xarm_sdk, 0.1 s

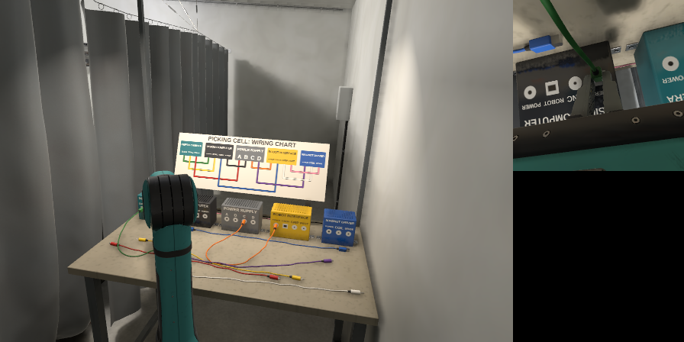R 704 146 73, 75 -14 -64, 19 98 0, 13. Base. Camera -642 -194 721, 95 -1 -31, 0 -100 3
arm.set_servo_cartesian([704.5, 146.2, 73.0, 179.9, 50.0, 169.1])
arm.set_gripper_position(97)
base.move(0.0, 0.0, 0.0)

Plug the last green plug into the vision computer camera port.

arm.set_servo_cartesian([711.9, 144.5, 71.9, 179.9, 50.0, 169.0])
arm.set_gripper_position(0)
base.move(0.1, 0.0, 0.0)
